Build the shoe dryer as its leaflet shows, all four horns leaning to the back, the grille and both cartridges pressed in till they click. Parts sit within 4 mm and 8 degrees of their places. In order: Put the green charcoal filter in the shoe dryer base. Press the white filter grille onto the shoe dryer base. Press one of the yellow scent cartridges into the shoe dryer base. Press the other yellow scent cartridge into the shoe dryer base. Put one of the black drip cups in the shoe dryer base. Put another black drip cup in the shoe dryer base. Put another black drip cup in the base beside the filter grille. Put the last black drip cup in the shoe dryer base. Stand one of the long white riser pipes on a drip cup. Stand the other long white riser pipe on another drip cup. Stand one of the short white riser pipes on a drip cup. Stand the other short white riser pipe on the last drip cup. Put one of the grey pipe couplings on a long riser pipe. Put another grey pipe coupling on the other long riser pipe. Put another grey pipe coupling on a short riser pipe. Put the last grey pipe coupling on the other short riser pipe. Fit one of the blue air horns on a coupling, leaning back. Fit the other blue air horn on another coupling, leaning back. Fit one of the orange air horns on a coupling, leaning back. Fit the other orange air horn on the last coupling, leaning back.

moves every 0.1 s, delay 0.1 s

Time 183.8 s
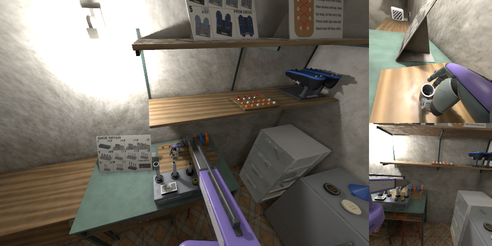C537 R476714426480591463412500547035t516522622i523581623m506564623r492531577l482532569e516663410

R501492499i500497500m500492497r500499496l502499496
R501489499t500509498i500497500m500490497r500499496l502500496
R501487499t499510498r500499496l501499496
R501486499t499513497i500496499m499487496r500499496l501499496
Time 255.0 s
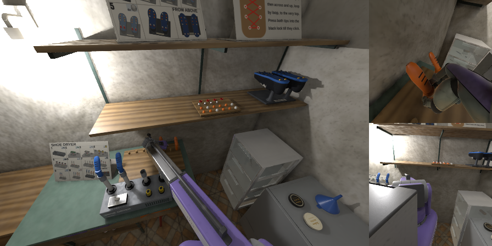C537 R449704441487591540595500531020t514528622i524562623m506563623r492528567l483531558e445656389

R493471460501501502500
R493468456500501502500
R493467456500500502500t502513496i499495499m500496499r500501497l501500500
R492467455501500503500t502514496
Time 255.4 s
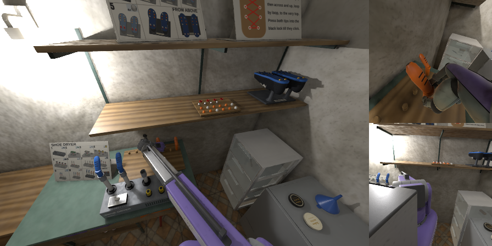C537 R446694427485590541595502530020t514528622i524562623m506563623r492528565l483531558e444646375

R492467454501501503500t502514495i499494499m500495498
R492468454501501502500
R492469454501500502500
R492470454501500502500
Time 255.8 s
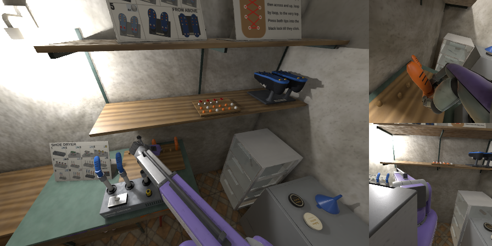C537 R442681409482588543595505530019t514528622i524562623m506563623r492529564l483531557e443634357

R492470454501500502500
R492471454500501503500
R492472453500500503500
R491474451501500502500
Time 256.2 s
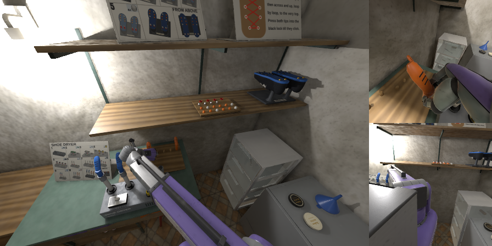C537 R439669390479587545595508530019t514528622i524562623m506563622r492529564l483531557e443624339

R491478451501500502500
R492486453501500502500
R494493457500500502500
R495499467500500502500
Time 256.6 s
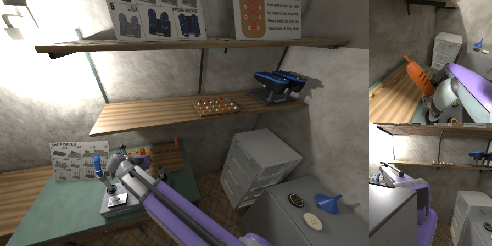C537 R435660370476585546595510530019t514528622i524562623m506563622r492529564l483531557e442617321

R496502477
R498502488
Rt501510497i499496499m500498499
R501500500
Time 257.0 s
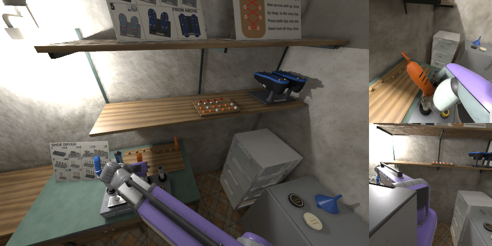C537 R433660360475585546595512530019t514528622i524562623m506563622r492529564l483531557e442617312

Rm500497499
hold
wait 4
R501501501499500500500
R501503502498500499500
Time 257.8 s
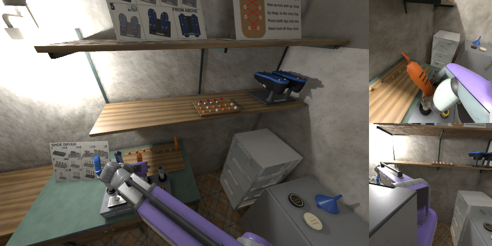C537 R433660360475585546595512530019t514528622i524562623m506563623r492529564l483531557e442617312

R501506501499500499500
R501507499
R502508499501500500500
R502508499502500501500
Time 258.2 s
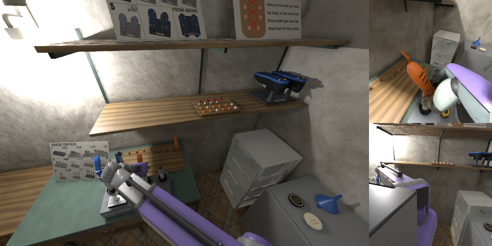C537 R433662360475586545595512530019t514528622i524562623m506563623r492529564l483531557e441619313

R501507499502500501500
R501505498503500501500
R502503495509500502500
R503502493513502504500
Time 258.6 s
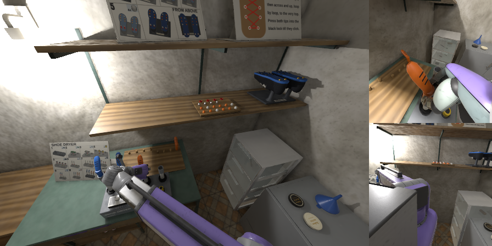C537 R433666360475584548595511530019t514528622i524562623m506563623r492529564l483531557e442622311

R502501494510509504500
R501500497503515504500
R499500499499519504500
R499499501496518504500
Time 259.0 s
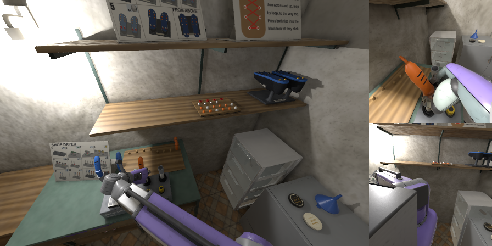C537 R433667358476576560596512524020t514528622i524562623m506563623r492529564l483531557e441626307

R499498504491512501500t503512497m499496499
R500497507487504498500t503513496i499495499m499495498
R500498507487500496500t502510497i500496499m500497498
R500498506488499497500m500498499
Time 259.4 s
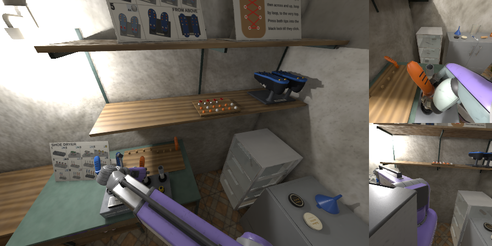C537 R433666359486582555599515502019t515528622i524562623m506563623r492529564l483531557e434622315

hold
hold
R501499500
R501499500500500500500
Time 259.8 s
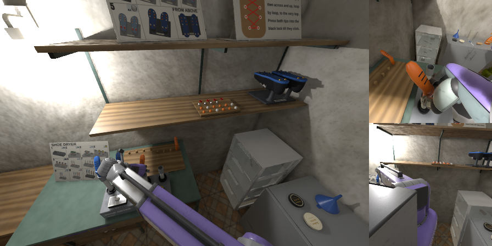C537 R433666360488588546599513501020t515528622i525562623m506563622r492529564l483531557e433620320

R501499500500499500500
R501500501500496499500
R501500501501492499500
R501500501501486499500
R502499500500483500500
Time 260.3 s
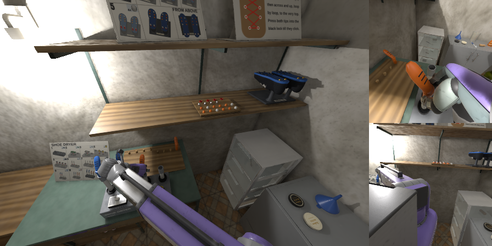C537 R433667361486588545599512507020t515528622i525562623m506563622r492529564l483531557e434621319

R503499500499484500500
R502499501498486500500
R501499502497491500500
R501499502496497500500
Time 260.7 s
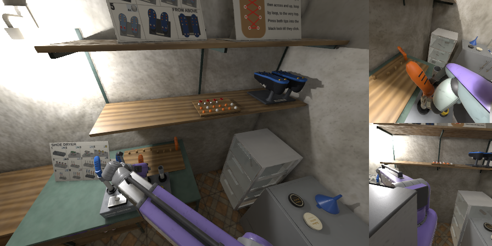C537 R433667361477589540595512529020t515528622i525562623m506563622r492529564l483531557e440621316

hold
hold
Rt500510497r499500499
hold
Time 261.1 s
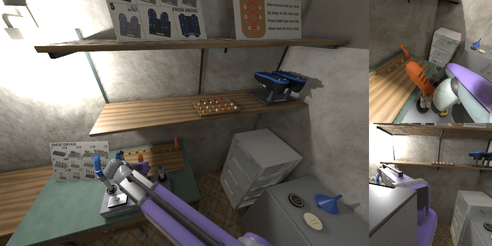C537 R433667361476590536594512531020t515528622i525562623m506563622r492529564l483531557e441620317

Rt500507498i499497499r500500499
Rt501502500i500499500m500499500
Rt501500500i500501500m500501500r501500500l501500500
Rt501500500l501500500
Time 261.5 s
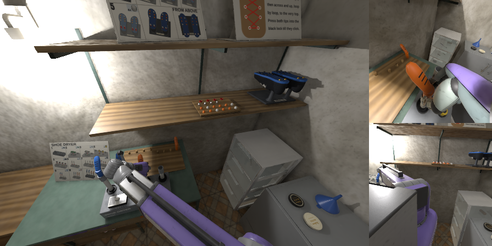C537 R433667361476590536594512531020t514528622i524562623m506563622r492529564l483531557e441620317

Rt501500500i500501500m500501500l499500500
Rt500499500i500501500m500501500r499500500l499500500
Rt500497500i500503500m500503500
Rt500493499i500509500m500507500r499500504l500500504
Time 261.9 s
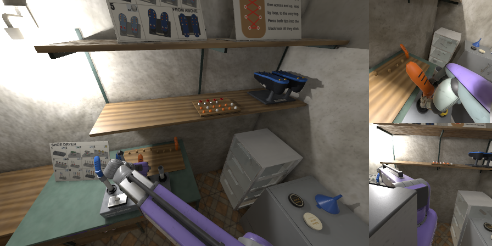C537 R433667361476590536594512531023t515526622i525564623m506565623r493529565l482531557e441620317

Rt500495499m500507500r499501507l500501505
Rt500498499i499506499r500501505l500500507
Rt500501500r500501503l500501509
R501500500i499500500r500501503l500500506
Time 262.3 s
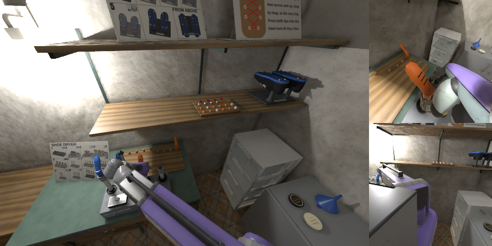C537 R433667361476590536594512531036t515521622i525572623m506571623r492529570l482531561e441620317

Rr499501503l500500505
Rm501500500r499501503l500501504
Rr500501503l501501502
Rl501501502
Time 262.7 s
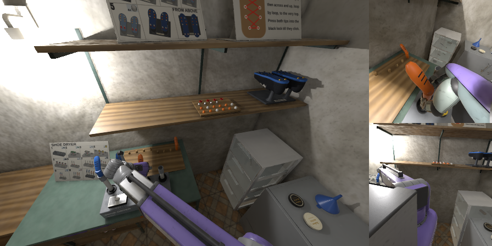C537 R433667361476590536594512531035t515522622i524573623m506572623r491531575l481532569e441620317

Rr500500502
R501498499t500498500i500502500m500502500
R504496494t500495500i500505500m500505500
R509494489
R515492485
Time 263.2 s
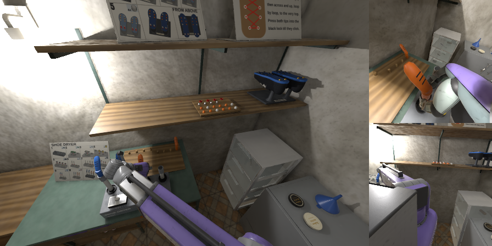C537 R433666359476590536594512531041t515519622i524576623m507575623r491531578l482532570e441619317

R520490484500500499500
R524491490
R527494501500500498500
R529497516500501498500
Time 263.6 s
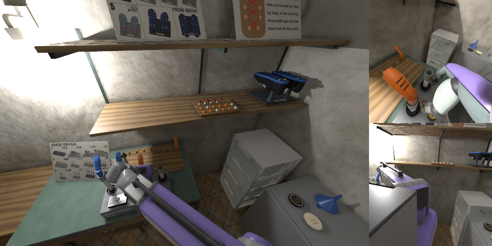C537 R440663355477590536594512531045t515517622i524578623m507577623r491531578l482532570e448617311

R529501529501502498500
R527506541501503499500
R525511548501503499500
R522517551501503498500
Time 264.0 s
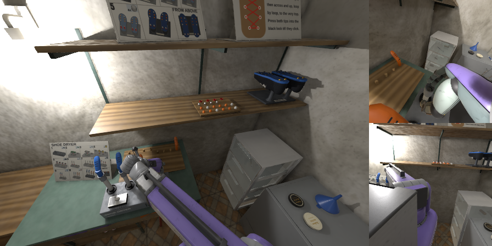C537 R453664368480591537595510529045t515517622i524578623m507577623r491531578l482532570e456618320

R520521551501503498500
R518524550502504498500
R517525549502504498500
R516527549501504498500
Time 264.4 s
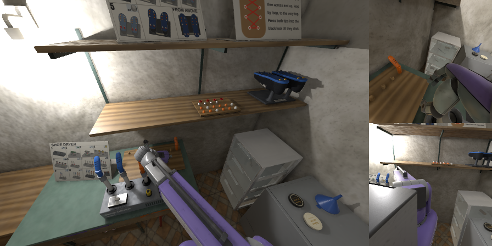C537 R461673389484591539597507524045t515517622i524578623m507577623r491531578l482532570e460625338

R516528549501503499500
R516529549501503499500
R515528549501504498500
R515528549501504498500
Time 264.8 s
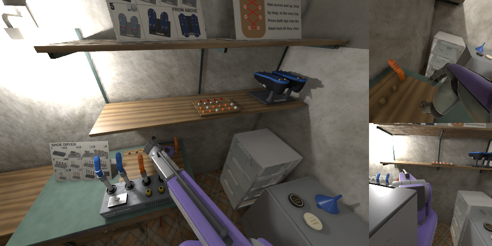C537 R467684406487591540598505520045t515517622i524578623m507577623r491531578l482532570e462635358

R515529549501503498500
R516528549501503499500
R515528548501503499500
R513526545501503499500
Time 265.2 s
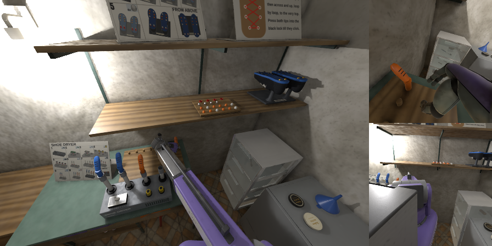C537 R474697430492591541599502515045t515517622i524578623m507577623r491531578l482532570e464647378

R512524541501503498500
R510519531
R507512521501501500500
R504506510501501500500
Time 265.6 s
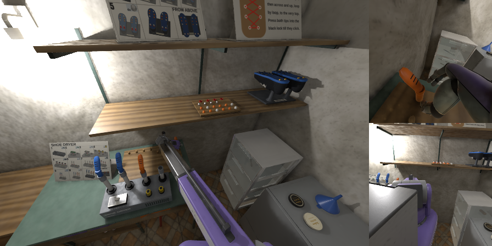C537 R481706441495591541599500511045t515517622i524578623m507577623r491531578l482532570e468656392

R502501503
hold
hold
R501499499
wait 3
R500505501t500504500i500496500m500497500
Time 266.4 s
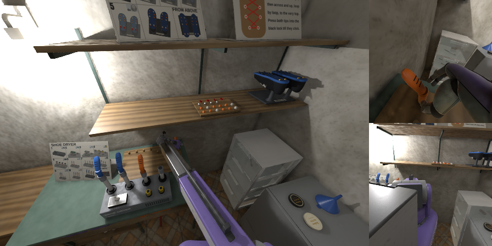C537 R479708447496591542599500511045t515517622i524578623m507577623r491531578l482532570e465658397

R500511504t500506500i500495500m500495500
R500513505i500494500
R500511505500500501500t500504500i500494500m500496500
R500507503t500503500i500494500m500496500
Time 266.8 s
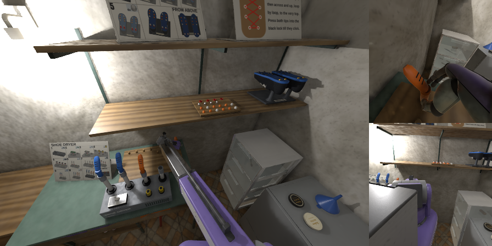C537 R479712448496591542599500510036t515522622i524573623m507573623r491531578l482532570e465662399

Rt500503500i500494500m500496500
Rt500504500i500494500m500496500
R501499499t500504500i500494499m500496500
Rt500504500i500494499m500496500
